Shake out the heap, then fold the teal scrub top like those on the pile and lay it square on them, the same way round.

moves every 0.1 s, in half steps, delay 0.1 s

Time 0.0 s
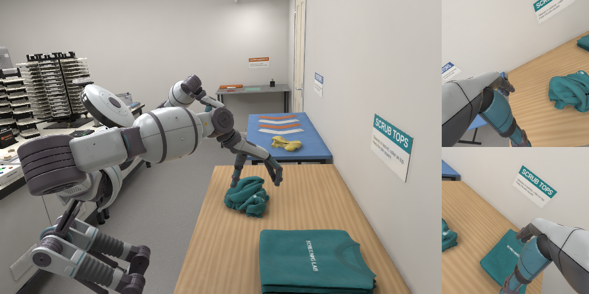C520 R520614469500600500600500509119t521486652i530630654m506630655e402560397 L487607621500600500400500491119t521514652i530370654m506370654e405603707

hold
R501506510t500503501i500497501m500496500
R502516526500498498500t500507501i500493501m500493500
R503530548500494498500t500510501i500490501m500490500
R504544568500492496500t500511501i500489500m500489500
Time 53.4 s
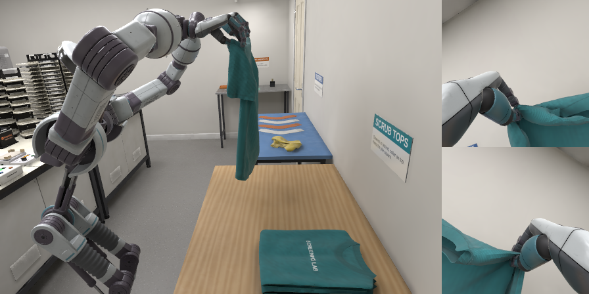C520 R517505538572570502569430483000t521547655i529565656m506563654e430506431 L529497622569570483429570498000t520455655i529435655m503437655e415555695

Re496476498 Le486482507
R500500500e496482500 Le488484505
R500496498e498486500 Le492488503
Re498488500 L498496500
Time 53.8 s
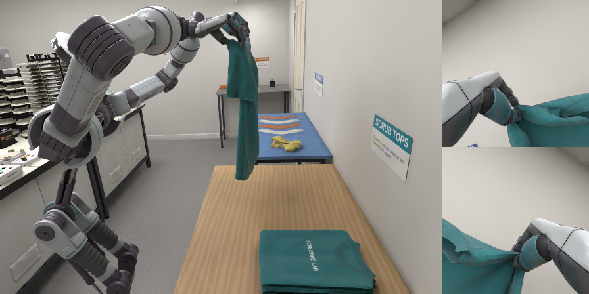C520 R517505538572570502569430483000t521547655i529565656m506563654e429501431 L529497622569570482429570498000t520455655i529435655m503437655e412552696

R498494500
hold
hold
hold
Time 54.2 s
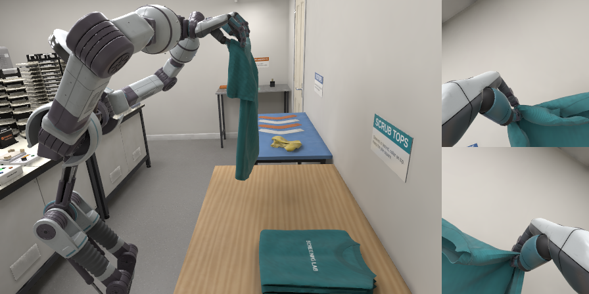C520 R517505538571570502569430483000t521547655i529565656m506563654e429500431 L529497622569570482428570498000t520455655i529435655m503437655e411551697

hold
hold
hold
hold
hold
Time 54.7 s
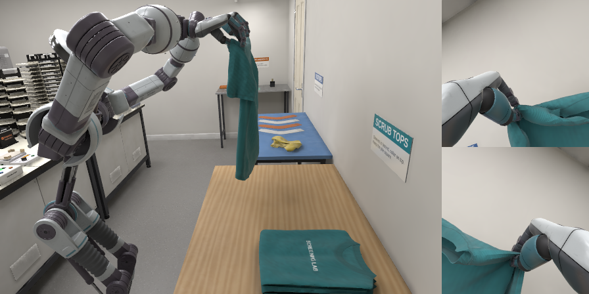C520 R517504538571570502569430483000t521547655i529565656m506563654e429500431 L529497622569570482428570498000t520455655i529435655m503437655e411551697

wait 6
B501502499
B505506497
B510511494
B515517490
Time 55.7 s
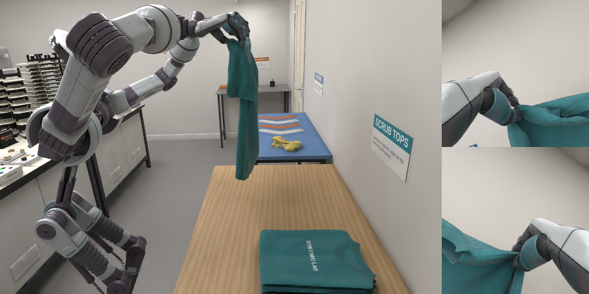C520 R517504538572570502569430482000t521547655i529565656m506563654e429500431 L529497621569570482429570498000t520455655i529435655m503437655e412551697

B520523487
B525528484
B528531482
B530534480
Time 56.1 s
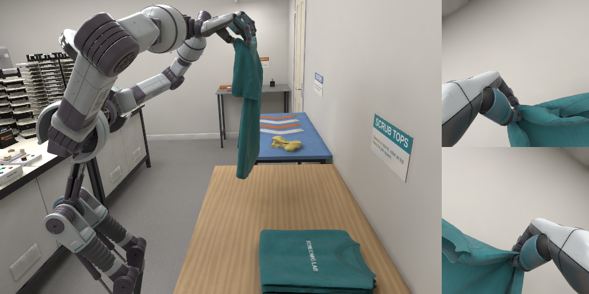C520 R524504541572570500568430480000t521547655i529565656m506563654e432500437 L538497624568570480429570501000t520455655i529435655m503437655e424551704

B532536479
B534538478
B534538478
B534538478
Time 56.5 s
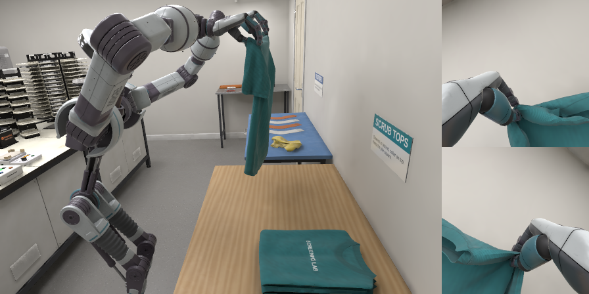C520 R535504546571570496567430476000t521547655i529565656m506563654e437500447 L554497627567570476429570505000t520455655i529435655m503437655e445550713

B532536480
B530534481
B527530483
B523526485
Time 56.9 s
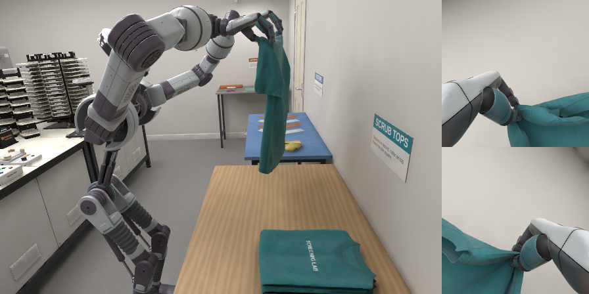C520 R548505550571570491566430472000t521547655i529565656m506563654e443500457 L572497631565570472429570509000t520455655i529435655m503437655e466550722

B518521488
B514516490
B509510494
hold
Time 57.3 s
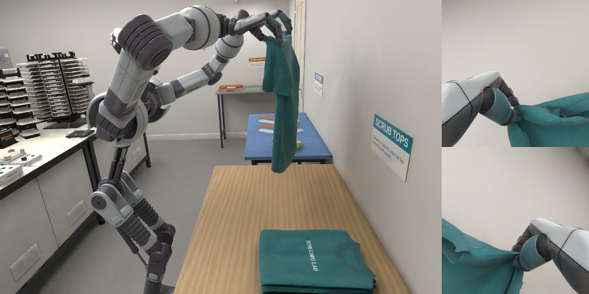C520 R555505552570570489565430470000t521547655i529565656m506563654e447500463 L582497632564570470429570511000t520455655i529435655m503437655e480550727

hold
hold
hold
hold
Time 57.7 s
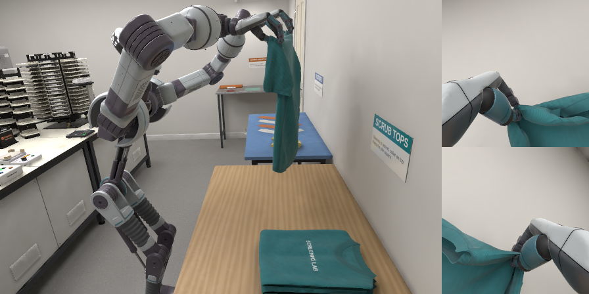C520 R555504552571570488564430470000t521547655i529565656m506563654e448499463 L583497631564570469429570512000t520455655i529435655m503437655e482550728

hold
hold
hold
R499502488500498498500 L489506489500498498500
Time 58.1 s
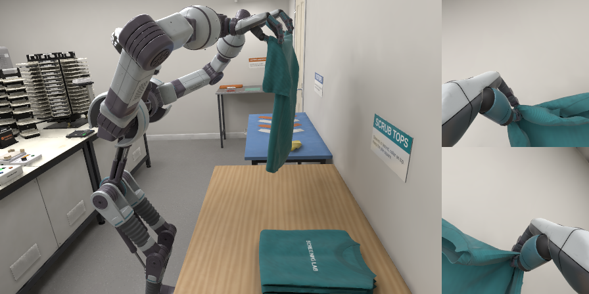C520 R555504552571570488565430470000t521547655i529565656m506563654e448500463 L583497632564570469429570512000t520455655i529435655m503437655e482551728

R500508476500494498500 L481514481500494496500
R505518460498490496500 L472528468498490496500
R509522450498488494500 L469536460498486496500
R512524445500488494500 L465542454500486494500
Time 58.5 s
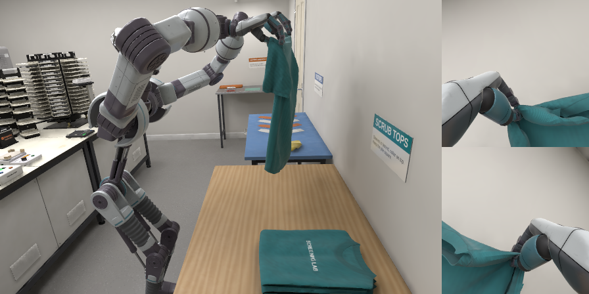C520 R556506549572569490564429472000t521547655i529565656m506563654e446503459 L580500629567569471430571509000t520455655i529435655m503437655e482552728

R509522446500488494500 L465542454500486494500
R509522448498486494500e471556446 L463542458498486494500e513504487
R509522450498486494500 L464540462498484494500e515502485
R507520458500490496500 L470532468500488496500
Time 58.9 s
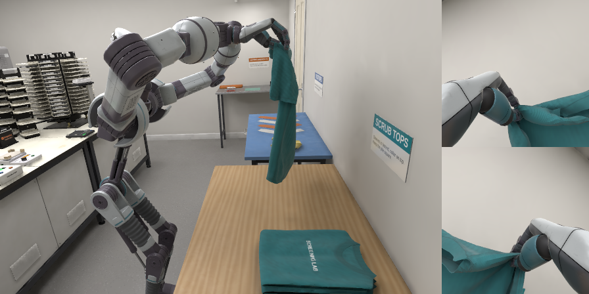C520 R558510538575566496564426478000t521547655i529565656m506563654e440512448 L573508620572566478433574501000t520455655i529435655m503437655e484554726

R508504468500492496500 L482514473500492498500
R523454481 L509460485
R531422492 L524426494500498500500e520460467
R490504505 L490506503e496498504
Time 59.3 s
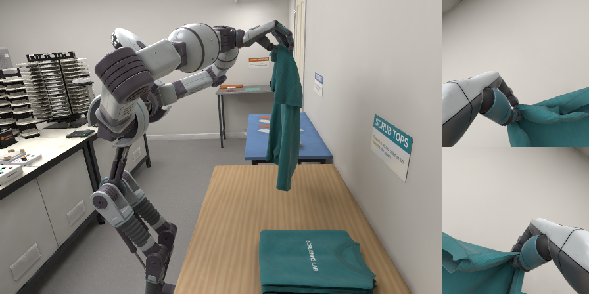C520 R561510531577564500563424482000t521547655i529565656m506563654e436518443 L570510614575564482435576497000t520455655i529435655m503437655e488553722

R449606509 L451606509e473548540
R486542501e501522488 L488544503e495524516
R542414495e518468527 L540414495e520460465
R518460497e505482512 L516462497e505476484
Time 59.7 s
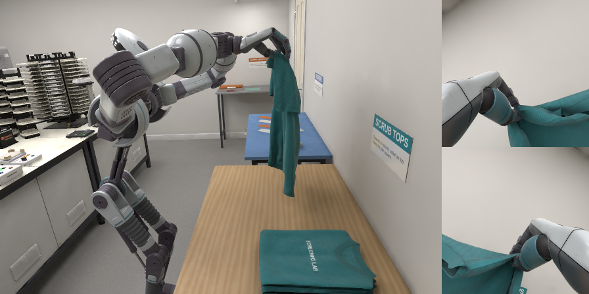C520 R558516532577564500563424483000t521547655i529565656m506563654e435521441 L567516615575563483435576496000t520455655i529435655m503437655e486556724

R462590504e488534475 L462592504e478538535
R484544503e497520488 L486544503e493524516
R536406500e514464527 L536410496e522460463
R520444499e507474516 L520446497e511472481
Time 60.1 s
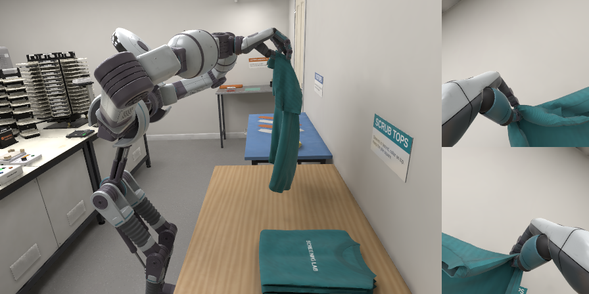C520 R559516531577564501563424482000t521547655i529565656m506563654e436521441 L568516615575564483435576496000t520455655i529435655m503437655e486556724

R472576502e489528479 L472578502e482534529
R466590502e490538475 L468592504
R492510501e498508496 L492514501
R506474500 L506474500
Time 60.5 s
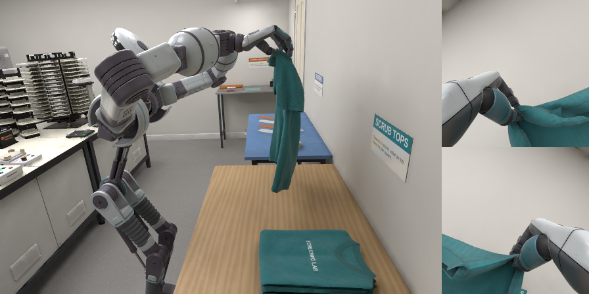C520 R559517531577564501563424482000t521547655i529565656m506563654e435521441 L568517615575564483435576496000t520455655i529435655m503437655e486556724

hold
hold
R500500500
hold
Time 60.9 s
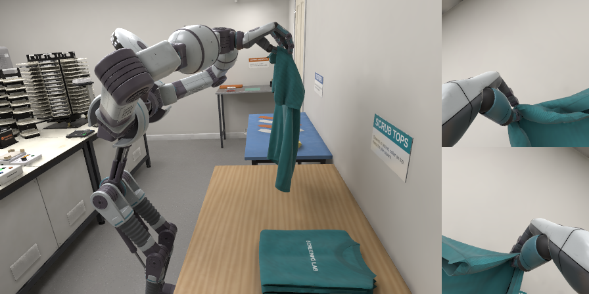C520 R560513532577564501563424482000t521547655i529565656m506563654e436519442 L569514614575564483435576497000t520455655i529435655m503437655e487554723

hold
hold
hold
hold
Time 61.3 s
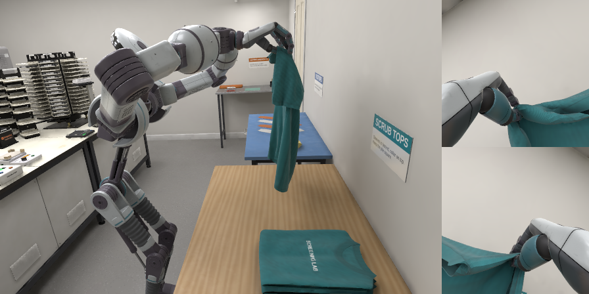C520 R560513532577564501563424482000t521547655i529565656m506563654e436519442 L569514615575564483435576496000t520455655i529435655m503437655e487554723

R502502500 L502502502
hold
hold
hold
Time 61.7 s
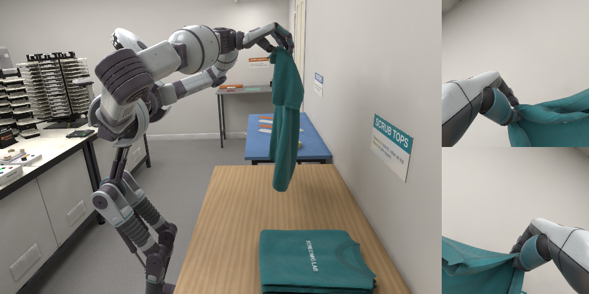C520 R560514532577564501563424482000t521547655i529565656m506563654e436520442 L569514615575564483435576497000t520455655i529435655m503437655e487555723

hold
hold
hold
hold
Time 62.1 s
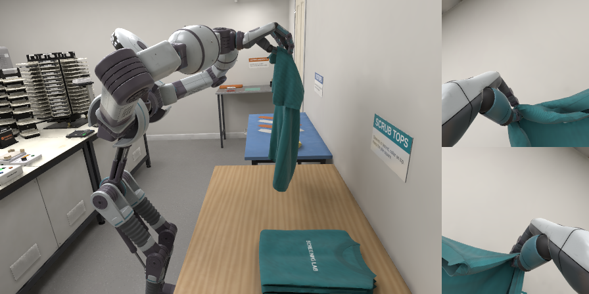C520 R560514532577564501563424482000t521547655i529565656m506563654e436520442 L569514615575564483435576497000t520455655i529435655m503437655e487555723

L500500500
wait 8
R514504497 L514504499
R530510494500500498500 L530510496500498498500
R553518491498500496500 L553518493500498496500
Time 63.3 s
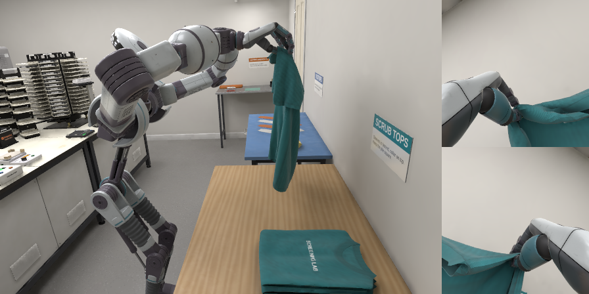C520 R560514531577564501563424482000t521547655i529565656m506563654e436520442 L569514615575564483435576496000t520455655i529435655m503437655e487555723

R569524490 L569524490498500496500e515518485
R575524489500500496500 L577524491498500496500e515516485
R575524487500502494500 L575522493498500494500
R571524489 L573524493500500494500
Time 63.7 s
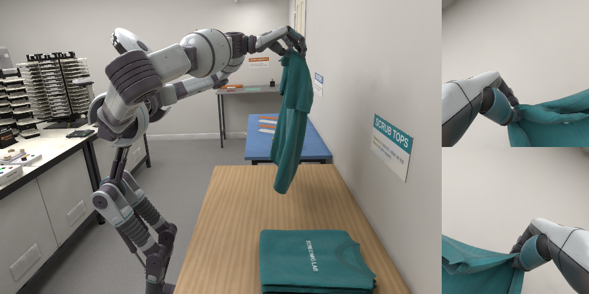C520 R573518530578562500561423483000t521547655i529565656m506563654e442521444 L582518613577562483437577496000t520455655i529435655m503437655e490558720

R571522489498500494500 L571520491500500494500
R571522489498500494500e541522515 L573522491498498494500e520518477
R573526489500500494500 L573524491498498494500e518516477
R571524489500500494500 L571522491498500494500e518518477
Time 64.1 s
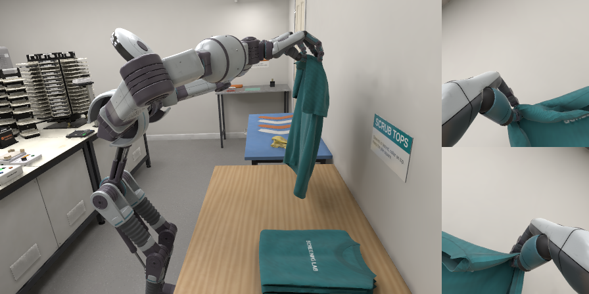C520 R588522527580559499558421483000t521547655i529565656m506563654e450524448 L597523612579560483439579495000t520455655i529435655m503437655e494562715

R567522490500500494500 L569524492500500494500e518522477
R561522492498502494500 L561522494498500494500e518520475
R555518493498502494500 L554516495498498494500e516516477
R552518495500500494500 L553518493e513514479
